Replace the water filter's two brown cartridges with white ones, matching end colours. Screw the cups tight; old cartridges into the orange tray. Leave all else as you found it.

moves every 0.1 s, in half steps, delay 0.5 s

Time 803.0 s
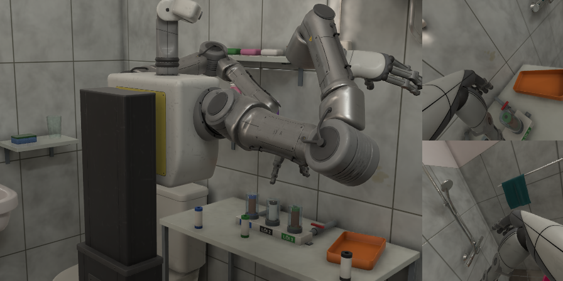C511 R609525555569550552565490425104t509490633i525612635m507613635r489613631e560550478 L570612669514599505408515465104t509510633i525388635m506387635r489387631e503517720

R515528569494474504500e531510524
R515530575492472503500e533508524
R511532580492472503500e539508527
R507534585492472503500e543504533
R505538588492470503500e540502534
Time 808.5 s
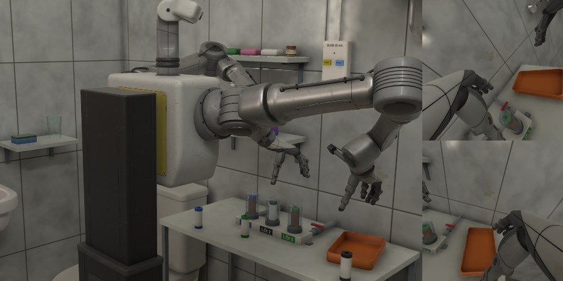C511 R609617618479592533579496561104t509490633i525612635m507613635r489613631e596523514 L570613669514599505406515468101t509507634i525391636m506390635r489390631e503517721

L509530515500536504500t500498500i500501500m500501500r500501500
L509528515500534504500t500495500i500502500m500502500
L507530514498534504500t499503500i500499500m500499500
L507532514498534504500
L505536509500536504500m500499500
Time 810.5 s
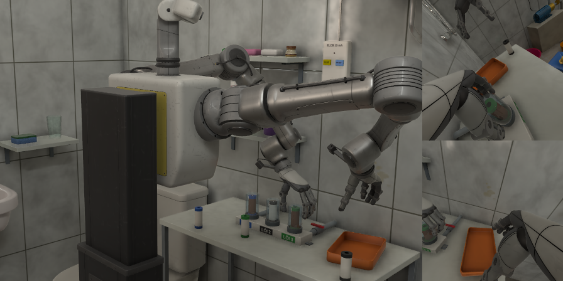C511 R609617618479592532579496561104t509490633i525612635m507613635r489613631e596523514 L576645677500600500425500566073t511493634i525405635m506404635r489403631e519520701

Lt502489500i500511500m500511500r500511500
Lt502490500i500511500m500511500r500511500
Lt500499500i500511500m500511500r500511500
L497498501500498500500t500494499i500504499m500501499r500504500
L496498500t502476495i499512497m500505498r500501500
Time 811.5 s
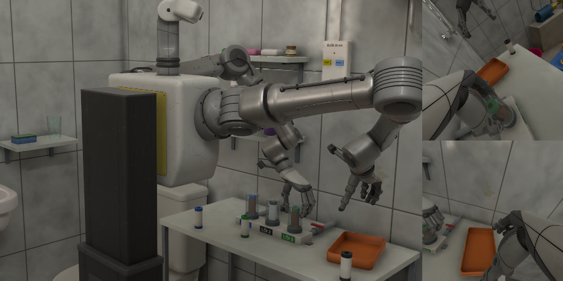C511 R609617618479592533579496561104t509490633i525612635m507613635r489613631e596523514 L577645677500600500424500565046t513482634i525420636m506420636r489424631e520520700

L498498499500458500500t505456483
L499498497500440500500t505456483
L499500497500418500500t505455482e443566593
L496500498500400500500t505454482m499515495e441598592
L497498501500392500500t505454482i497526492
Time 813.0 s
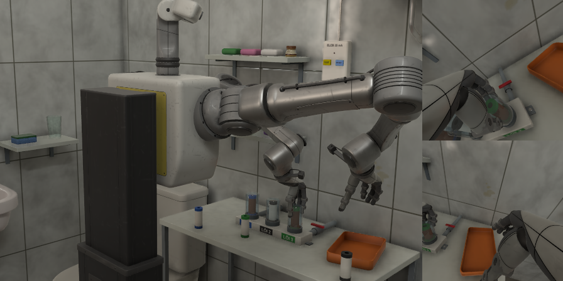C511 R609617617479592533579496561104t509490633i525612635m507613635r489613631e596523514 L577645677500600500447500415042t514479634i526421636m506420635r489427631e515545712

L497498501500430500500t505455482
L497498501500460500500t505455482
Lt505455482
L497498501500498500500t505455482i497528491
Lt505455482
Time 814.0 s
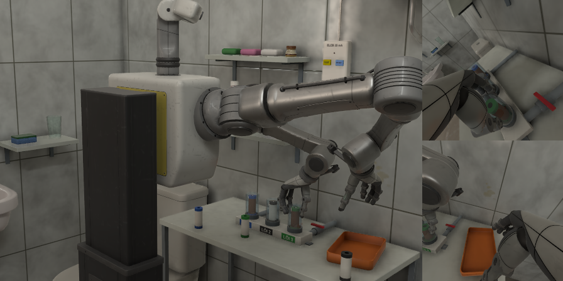C511 R609617618479592532579496561104t509490633i525612635m507613635r489613631e596523514 L577645677499600500561500421043t514479634i526421636m506420636r489427631e524562693

Li500499500m500499500r500498500
L498498499501502498500t500500499
L498498499501506498500t500502500i500498500m500498500r500496500
L497498501500528500500t499506500i499494500m500494500r500491500
L497498501500556500500t499506500i499492499m500491499r500488500e494484521
L497498501500584500500t499503500i499495499m500494499
L496498498500602500500i499500500m500499500
L496496498500610500500t500499500m500503500
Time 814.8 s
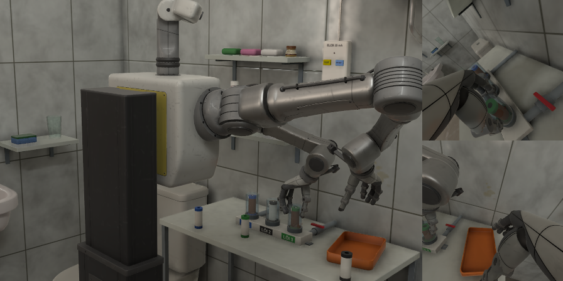C511 R609617618479592532579496561104t509490633i525612635m507613635r489613631e596523514 L577645677500600500560500420048t513481634i526418636m506417636r489425631e524562693

L496496498500610500500
L496498500498610499500t500499500m500502500
L496498500498610499500
L497496501498612499500
L497496501498612499500
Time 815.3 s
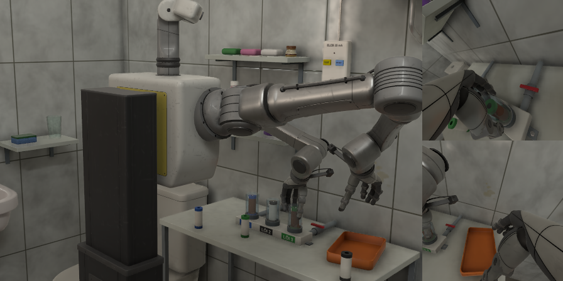C511 R609617618479592533579496561104t509490633i525612635m507613635r489613631e596523514 L577645677500600500508500400060t513487634i525411635m506410635r489413631e521555700

L497498501498610499500
L496500500498610499500
L496498498498602499500
L502496501496594498500
L506494502496584498500e582416373
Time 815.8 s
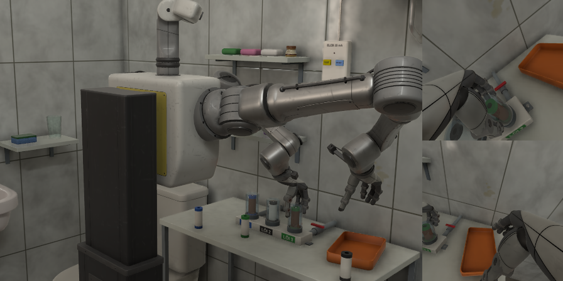C511 R609617618479592533579496561104t509490633i525612635m507613635r489613631e596523514 L577645677499600501413500450056t513486634i525413636m506413635r489413631e510539718

L507490505498574499500
L497496503499552502500
L496498505499524502500
R494496504498500499500
L498498499500500500500
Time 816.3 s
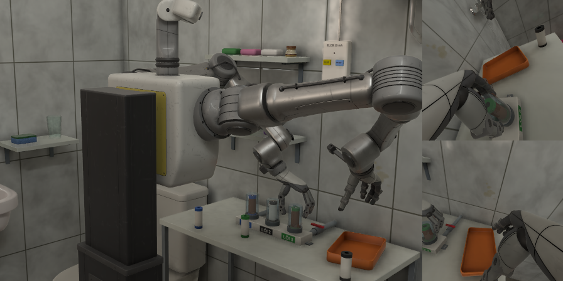C511 R608617618479592532579496561104t509490633i525612635m507613635r489613631e596523514 L576646676499600501406499533056t513485634i525413636m506413635r489413631e512525713

hold
hold
hold
hold
L498500499
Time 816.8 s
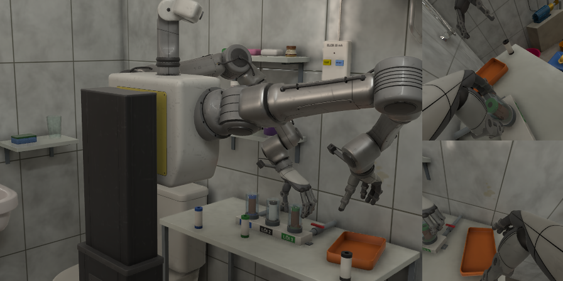C511 R609617618479592532579497561104t509490633i525612635m507613635r489613631e596523514 L577645677500600500426500567056t513485634i525413636m506413635r489413631e521519698

hold
L498498499
hold
hold
Lt500498500i500502500m500502500r500502500
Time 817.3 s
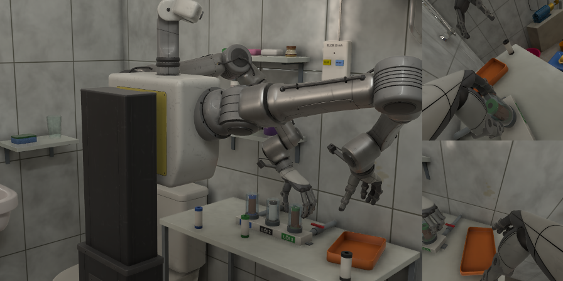C511 R609617617479592532579497561104t509490633i525612635m507613635r489613631e596523514 L577645677500600500426500567056t513485634i525413636m506413635r489413631e521519698

Lt501495500i500505500m500505500r500505500
L496498500501498498500t501492500i500508499m500508500r500509500
Lt502490501i500505500m500510500r500505500
Lt500501500i500505500m500505500r500505500
L498498499500494500500t500498500i500502500m500500499r500504500
L498500499500472500500t501490498i500506499m500502499
L498500499498446499500t502480496i499509498m500504498
L497500497498424499500t502478496i499509498m500505499e443548598
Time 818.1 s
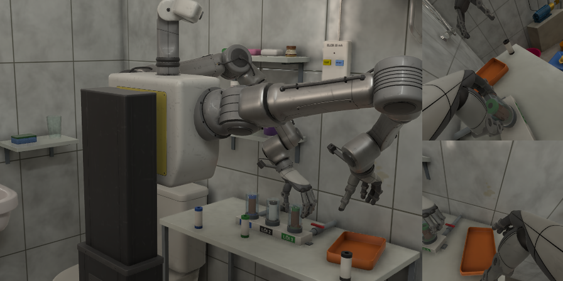C511 R609617618479593532579497561104t509490633i525612635m507613635r489613631e596523514 L577645677500600500425500566048t513482634i525418636m506417635r489417631e521519698

L495500496500410500500t502477495i499510498m500506499r500501500e427588615
L494498498500398500500t502477495r500502500e445604583
L499496497501390498500t502479496i499511498
L500496496501388498500t501480496i499512498
L500496496501386498500t501480496
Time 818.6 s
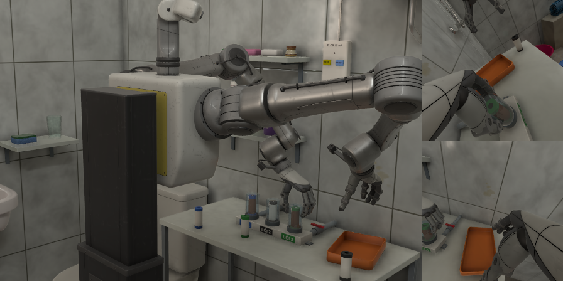C511 R609617617479592532579497561104t509490633i525612635m507613635r489613631e596523514 L578645677500600500413500550044t513481634i525421635m506421635r489424631e518520704

L502496496501386498500t502479496
L501496498501386498500t502479496
L501494498502388501500t502479496i499511498
L501494498502388501500t502479496e544544429
L502494496502388501500t502479496e539534430
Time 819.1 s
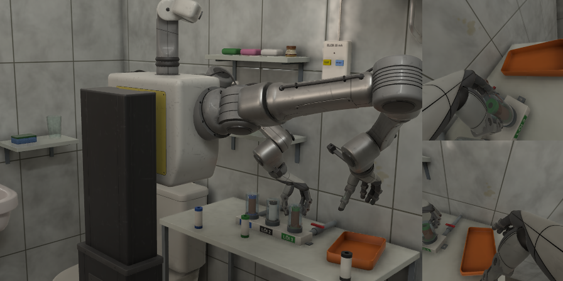C511 R609617617479592532579497561104t509490633i525612635m507613635r489613631e596523514 L577645677499600500412499453043t514480634i525420635m506420635r489426631e510543717

L501492498501386498500t502479496
L501492498501398498500t501480496m500507498
L500492500500418500500t501480496
L500492500500448500500t501481496
Lt501481496
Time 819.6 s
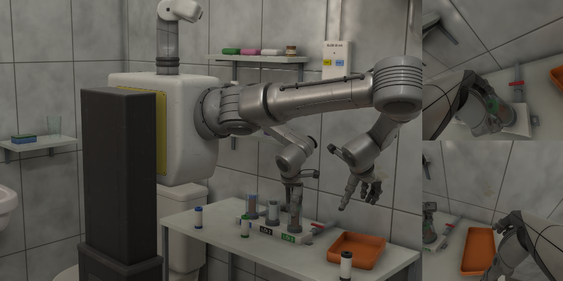C511 R609617618479593532579497561104t509490633i525612635m507613635r489613631e596523514 L577645677499600500484500401043t514480634i525420635m506420635r489426631e519553705

Lt501481496
Lt501481496
Lt501483497i499512498
L500494500t500492499i499505499m500503499
L500498500t500501500i500499500m500499500
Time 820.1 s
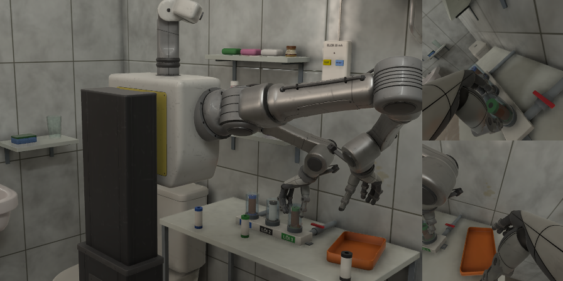C511 R609617618479593532579497561104t509490633i525612635m507613635r489613631e596523514 L577645677499600499560500420043t514479634i525419636m506420636r489426631e524562693

Lr500499500
L500498500501502498500t500501500
L500498500501520498500t500501500i500499500m500499500r500498500
L499498502500546500500t500502500i500499500m500498500r500497500
L499498502500576500500t499505500i500495500m500495500r500493500
L498498499500598500500m500494500r500490500
R496498500 L496496500500608500500i500497500m500497500r500490500e476456553
L496496500500612500500r500494500
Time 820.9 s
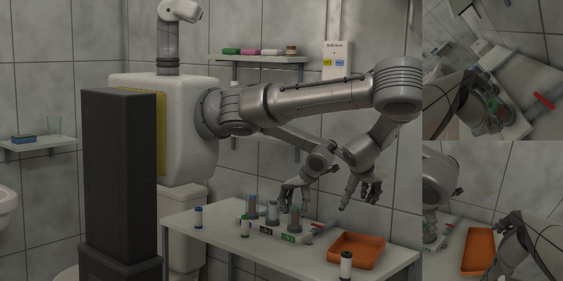C511 R609617617479592532579497561104t509490633i525612635m507613635r489613631e596523514 L577645676500600500557500418048t513481634i525417636m506417636r489425631e524561694

L496498500500612500500i500501500
L496498500498610499500m500501500
L496496500498610499500
L497498501498612499500
L497498501498612499500
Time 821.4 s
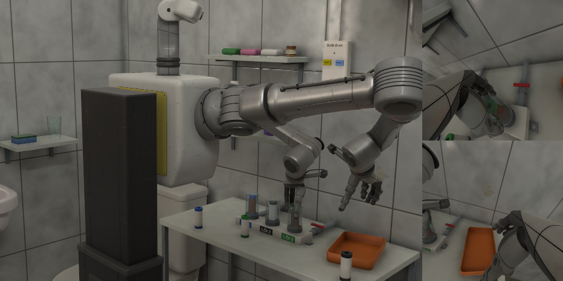C511 R609617617479592532579497561104t509490633i525612635m507613635r489613631e596523514 L577645677499600500474500403057t513486634i525412636m506412636r489413631e519550705

L497498501498610499500e476444521
L496498500498604499500
L500498500496596498500
L504494502496586498500
L507490505498576499500e569448390
